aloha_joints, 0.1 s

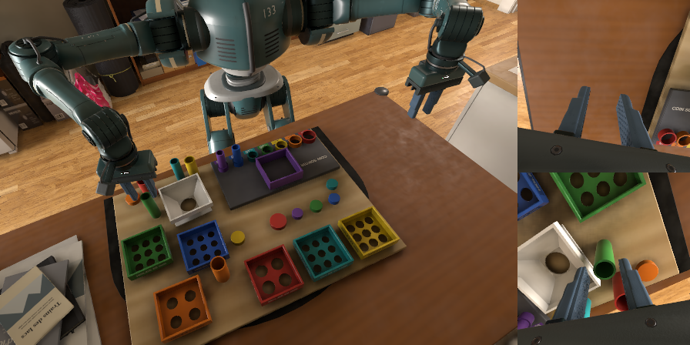R joints 110 64 -113 104 -83 84 -140, 444 -335 115, 0 0 -100, -5 -100 0, 36. L joints 110 70 -96 103 -81 101 -141, 424 369 196, 1 1 -100, 10 -100 -1, 33. Torso joints 336. Base. Camera 913 -119 683, -63 9 -77, 21 98 -5
[1.913, 1.226, -1.672, 1.803, -1.415, 1.758, -2.461, 0.30, 1.927, 1.121, -1.964, 1.813, -1.445, 1.466, -2.439, 0.32, 0.336, 0.000, 0.000, 0.000]

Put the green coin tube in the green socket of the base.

[1.913, 1.226, -1.672, 1.803, -1.415, 1.758, -2.461, 0.30, 1.893, 1.122, -1.973, 1.815, -1.468, 1.430, -2.436, 0.32, 0.336, 0.000, 0.000, 0.000]
